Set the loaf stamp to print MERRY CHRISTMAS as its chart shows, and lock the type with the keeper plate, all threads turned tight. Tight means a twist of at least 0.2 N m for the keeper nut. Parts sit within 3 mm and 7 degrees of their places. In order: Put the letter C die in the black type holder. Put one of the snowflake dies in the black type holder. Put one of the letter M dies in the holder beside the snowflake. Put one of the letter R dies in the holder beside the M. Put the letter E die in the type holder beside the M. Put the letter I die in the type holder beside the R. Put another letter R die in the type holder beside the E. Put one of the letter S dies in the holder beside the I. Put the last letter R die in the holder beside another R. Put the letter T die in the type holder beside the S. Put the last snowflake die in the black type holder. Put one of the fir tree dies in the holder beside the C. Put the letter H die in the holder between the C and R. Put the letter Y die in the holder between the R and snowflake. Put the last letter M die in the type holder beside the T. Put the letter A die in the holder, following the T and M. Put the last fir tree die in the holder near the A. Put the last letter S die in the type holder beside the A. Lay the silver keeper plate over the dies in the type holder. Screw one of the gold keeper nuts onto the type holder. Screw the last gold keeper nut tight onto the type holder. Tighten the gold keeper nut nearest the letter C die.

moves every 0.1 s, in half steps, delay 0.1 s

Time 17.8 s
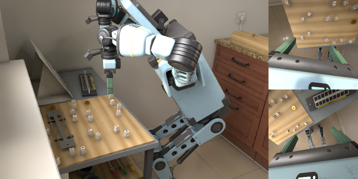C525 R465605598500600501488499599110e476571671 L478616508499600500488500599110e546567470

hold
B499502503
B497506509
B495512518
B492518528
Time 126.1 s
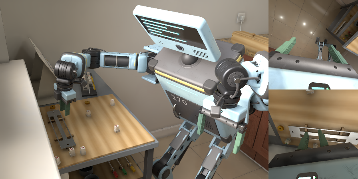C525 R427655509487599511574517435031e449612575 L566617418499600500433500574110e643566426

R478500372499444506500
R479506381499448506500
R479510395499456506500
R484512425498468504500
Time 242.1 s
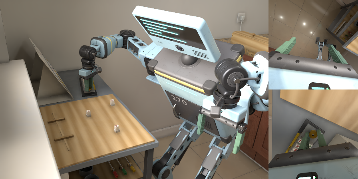C525 R443664596500600500438500421025e494604654 L566616418499600500433500574110e643566426

R503498501499604498500
R502498499497606499500e503498501
R502498499497606499500
R502498499499596498500
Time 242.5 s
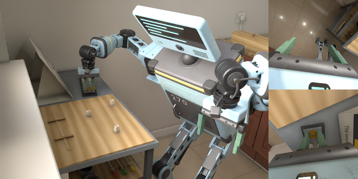C525 R443664596500600500401500489025e494603654 L566617418499600500433500574110e643566426

R502498499500560500500
R502498499500522500500
hold
hold
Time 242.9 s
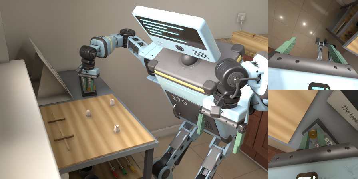C525 R443664596500600500403500526025e494602654 L566616418499600500433500574110e643566426

R502498499500500500510
R502496499500492500509
R501496497500456500500e498508501
R500498500500416500500
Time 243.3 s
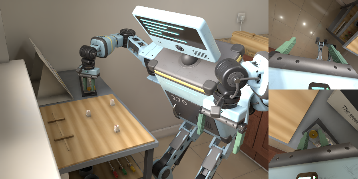C525 R443663596500600500402500519034e494603654 L566616418499600500433499574110e643566426

R500500500500398500500
R500500500500396500500e501506502
R500500500501396502500
R500500500501394502500
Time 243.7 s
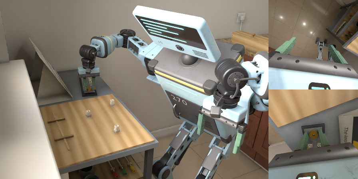C525 R443663596500600499415500447034e494604654 L566617418499600500433499574110e643566426

R500500500503394501500e498506501
R500500500501396502500
R500502500500396500500
R500500500502396499500e498504501
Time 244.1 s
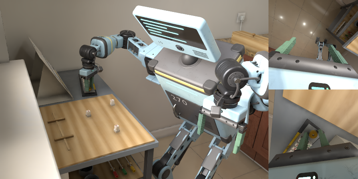C525 R443664596500600500478500402034e494604654 L566616418499600500433499574110e643566426

R500500500501396502500
R500500500501394502500
R500500500501394502500e500506500
R499500498500396500500
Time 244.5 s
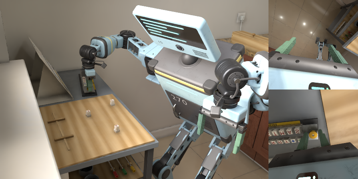C525 R443664596500600500555500416034e494605654 L566616418499600500433499574110e643566426

R500500500500396500500
R500500500501396502500e501504502
R500500500501396502500
R500500500501394502500
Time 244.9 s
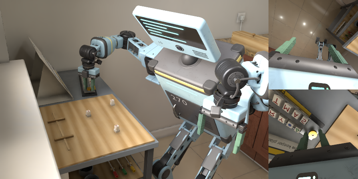C525 R443663595500600500598500479034e494606655 L566616418499600500433499574110e643566426

R500500500502394499500e497504499
R500500500502396499500
R498500501501396502500
R499500503501396502500e504502502
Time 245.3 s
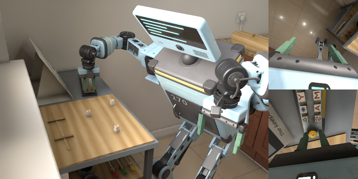C525 R443664595500600500583500556034e493606654 L566616418499600500433499574110e643566426

R500500500500394500500
R500500500500394500500
R500500500501396502500e501506502
R500500500503396501500
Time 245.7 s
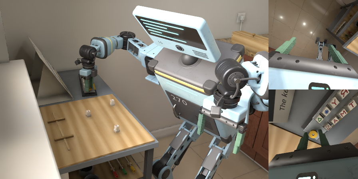C525 R443664596500600500519500598034e494607655 L566616418499600500433499574110e643566426

R500500500503396501500
R500500500500410500488
R502500499500484500500e501506502
R500500500500562500500
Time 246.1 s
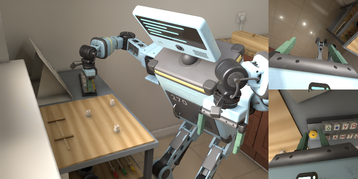C525 R443663596500600500454500589027e494607655 L566616418499600500433499574110e643566426

R502500499499598498500
R502500499499606498500
R502500499499606498495e501502502
R500500500499606498500
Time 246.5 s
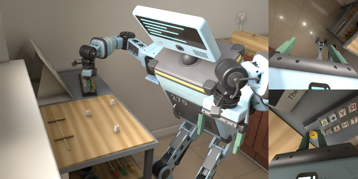C525 R443663596500600500524500597026e493607654 L566616418499600500433499574110e643566426

R500500500499604498500
R500500500498604501500e503498501
R500500500498604501500
R500500500500606500500
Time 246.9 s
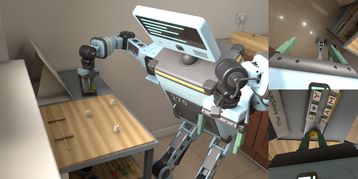C525 R443664596500600500586500552026e494606654 L566617418499600500433499574110e643566426

R502500499499606498500e501500502
R503500501499606498500
R503500501499604498500
R503500501500604500500e499498498
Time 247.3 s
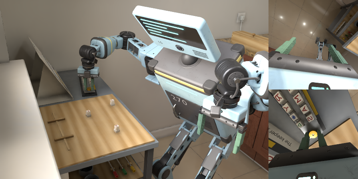C525 R443664596500600500597500475026e494605654 L566616418499600500433500574110e643566426

R503500501499606498500
R503500501499604498500
R503500501499604498500e500500500
R503500501499606498500
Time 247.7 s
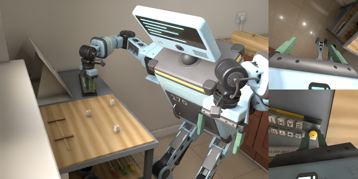C525 R443664596500600500550500414026e494605654 L566616418499600500433500574110e643566426

R502498499499606498500
R502498499499604498500e500500500
R502498499499604498500
R502498499499604498500
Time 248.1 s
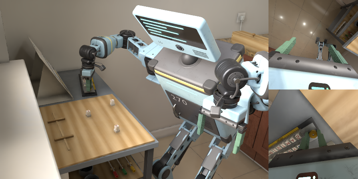C525 R443664596500600500474500404026e494604654 L566617418499600500433500574110e643566426

R502498499499606498500e500498500
R502498499499606498500
R502498499500604500500
R502498499498604501500e504500502
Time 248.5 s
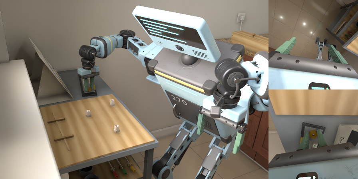C525 R443664596500600500413500451026e493603654 L566616418499600500433500574110e643566426

R502498499497604499500
R502498499499598498500
R502498499499562498500
hold
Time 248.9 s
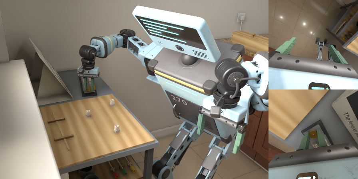C525 R443664596500600500402500522026e494603654 L566616418499600500433500574110e643566426

hold
R502498499500500500500
hold
hold
R502498499500498500510
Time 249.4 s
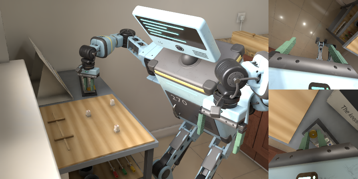C525 R443664596500600500403500526025e494603654 L566616418499600500433500574110e643566426

R502500499500498500508
hold
hold
R500500500500492500500
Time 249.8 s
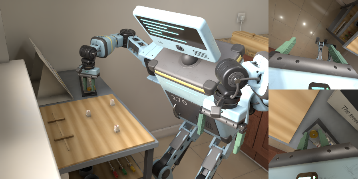C525 R443664595500600500403500525033e494603654 L566616418499600500433499574110e643566426

R500500500500456500500e502506503
R500500500500418500500
R498500501501400502500
R500500500501394502500e501504502
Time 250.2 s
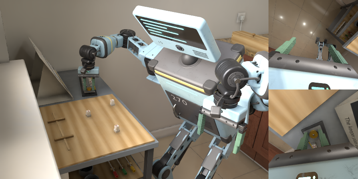C525 R443664596500600500403500474033e494603654 L566616418499600500433499574110e643566426

R500500500501394502500
R500500500501394502500
R500500500503396501500e497506499
R500500500502396499500
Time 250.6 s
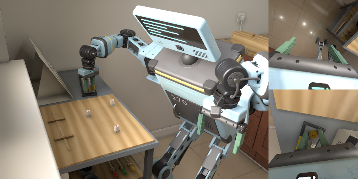C525 R443664596500600500451500413033e494604654 L566616418499600500433499574110e643566426

R500500500500394500500
R500500500501394502500e501506502
R500500500501396502500
R500500500500394500500
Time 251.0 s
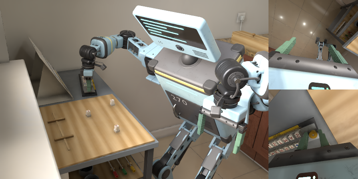C525 R443664595500600500528500404033e494605654 L566616418499600500433499574110e643566426

R501500502500396500500e500504500
R500500500501396502500
R500500500501396502500
R500500500501394502500e500504500
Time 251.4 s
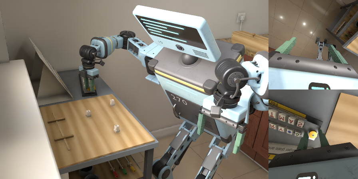C525 R443664596500600500588500452033e494605654 L566616418499600500433499574110e643566426

R500500500500396500500
R500500500500394500500
R500500500501394502500e500504500
R500500500501396502500
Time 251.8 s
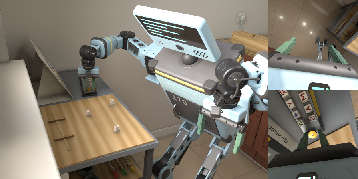C525 R443664596500600500596500529033e494606655 L566616418499600500433499574110e643566426

R500500500503396501500
R500500500503396501500e496504498
R500500500500394500500
R500500500500394500500
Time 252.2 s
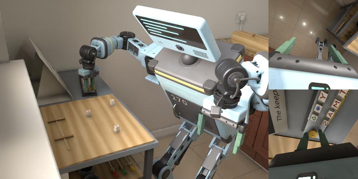C525 R443664595500600500546500589033e494606655 L566616418499600500433499574110e643566426

R500500500500396500500e501504502
R500500500501396502500
R500500500503396501500
R500500500503410501489e497504499
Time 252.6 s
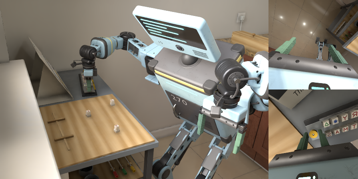C525 R443664596500600500470500595033e494607655 L566616418499600500433499574110e643566426

R500500500500484500500
R500500500499562498500
R502500499499598498500e500500500
R500500500500606500500
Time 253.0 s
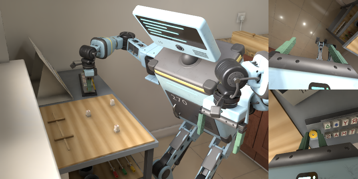C525 R443664596500600500494500600026e493607655 L566616418499600500433500574110e643566426

R500500500498606501496
R500500500497606499500e504500502
R500500500499604498500
R500500500499604498500
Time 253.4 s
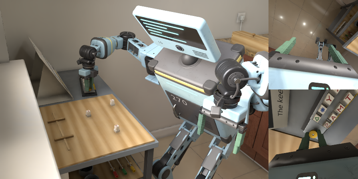C525 R443664596500600500567500574026e493607654 L566616418499600500433499574110e643566426

R500500500500604500500e501498502
R500500500500606500500
R501500502500606500500
R501500502497606499500e503500501
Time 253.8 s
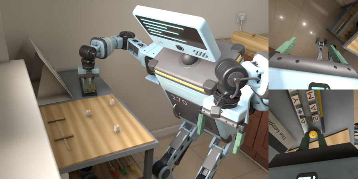C525 R443664596500600500600500504026e493605654 L566616418499600500433500574110e643566426

R503500501497604499500
R503500501499604498500
R503500501501606497500e500496500
R503500501499606498500
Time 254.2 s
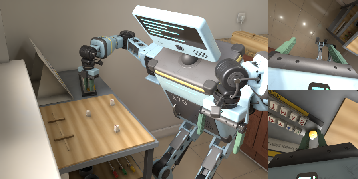C525 R443664596500600500573500432026e494605654 L566617418499600500433500574110e643566426

R503500501499604498500e500500500
R503500501499604498500
R503500501499604498500
R503500501499604498500e499500498
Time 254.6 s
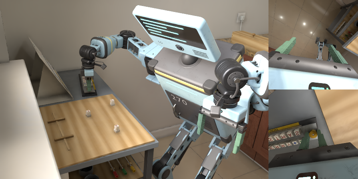C525 R443664596499600500503500400026e494604654 L566616418499600500433500574110e643566426

R502500499499606498500
R502498499499606498500
R502498499499604498500e501500502
R502498499499604498500
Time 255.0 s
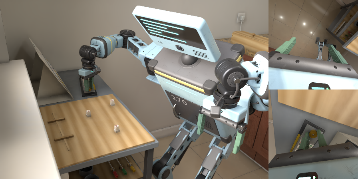C525 R443664596500600500431500428026e494604654 L566616418499600500433500574110e643566426

R502498499499604498500
R502498499497606499500e499500498
R502498499497606499500
R502498499499598498500
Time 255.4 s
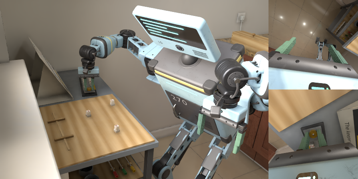C525 R443664596500600500400500498026e494603654 L566616418499600500433500574110e643566426

R502498499500562500500
hold
hold
hold
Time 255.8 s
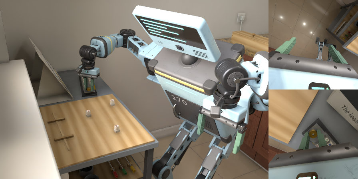C525 R443664596500600500403500526026e494603654 L566616418499600500433500574110e643566426

R502500499499500498510
R502500499500500500508
hold
hold
R500500500500476500500
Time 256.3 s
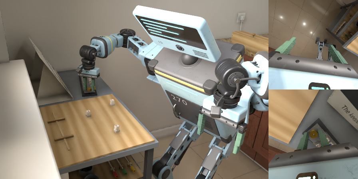C525 R443664596500600500403500526034e494603654 L566616418499600500433499574110e643566426

R500500500500434500500e501508502
R500500500500404500500
R500500500500396500500
R500500500501396502500e501504502
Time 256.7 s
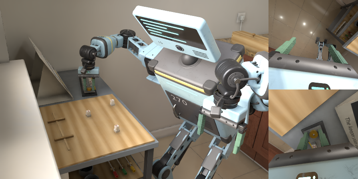C525 R443664596500600500403500474034e494603654 L566616418499600500433499574110e643566426

R500500500501396502500
R500500500503394501500
R500502500503394501500e497506499
R500502500500396500500
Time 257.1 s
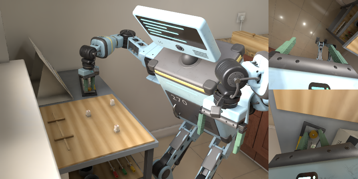C525 R443664596500600500451500413034e494604654 L566616418499600500433499574110e643566426

R500500500500396500500
R498498501501394502500e501504502
R500500500501396502500
R500500500500396500500
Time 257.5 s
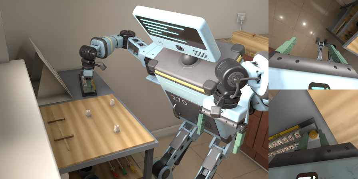C525 R443664596500600500527500404034e494605654 L566616418499600500433499574110e643566426

R500500500502394499500e497504499
R500500500501394502500
R500500500501394502500
R500500500501396502500e500504500
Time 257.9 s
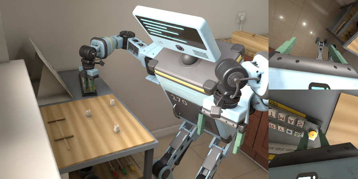C525 R443664596500600500588500452034e494605654 L566616418499600500433499574110e643566426

R500500500500396500500
R500500500500396500500
R500500500501394502500e501506502
R500500500501394502500
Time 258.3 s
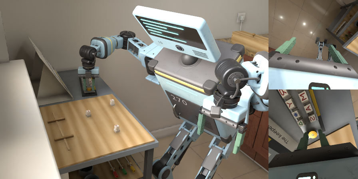C525 R443664596500600500596500529034e494606655 L566616418499600500433499574110e643566426

R500500500502396499500
R500500500502396499500
R500500500501394502500e500506500
R500500500501394502500
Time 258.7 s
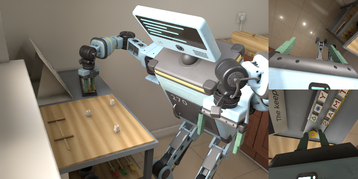C525 R443664596500600500547500588034e494606655 L566616418499600500433499574110e643566426

R500500500500396500500
R500500500502396499500e497504499
R500500500501396502500
R500500500500442500489
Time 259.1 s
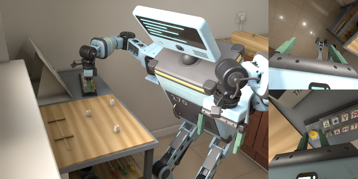C525 R443664595500600500470500595034e494607655 L566616418499600500433499574110e643566426

R501500502500526500500
R500500500500586500500e500502500
R500500500500604500500
R500500500499606498500
